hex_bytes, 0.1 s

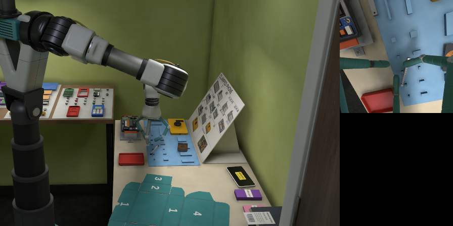R -49 869 1651, -1 100 1, 78 2 -63, 34, tips 0 -24 167, 20 12 168, -20 12 168. Base. Camera 1677, 2 39 92, 100 -4 0

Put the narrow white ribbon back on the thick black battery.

7FC8107F181B80B8D1CD5800800800800800800800800800800800800
